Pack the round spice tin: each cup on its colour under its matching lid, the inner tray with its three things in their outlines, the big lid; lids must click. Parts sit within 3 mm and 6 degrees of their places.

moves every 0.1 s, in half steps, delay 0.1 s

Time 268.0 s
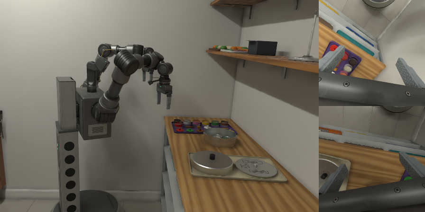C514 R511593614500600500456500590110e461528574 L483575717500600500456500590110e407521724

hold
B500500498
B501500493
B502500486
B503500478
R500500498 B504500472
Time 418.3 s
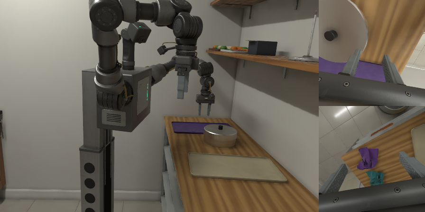C514 R522543460500600500521500598110e458479459 L578612645500600500400500495046e549525696

hold
hold
hold
hold
hold
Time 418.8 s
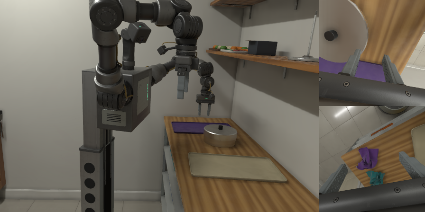C514 R522543460500600500521500598110e458479459 L578612645500600500400500495046e549525696

done
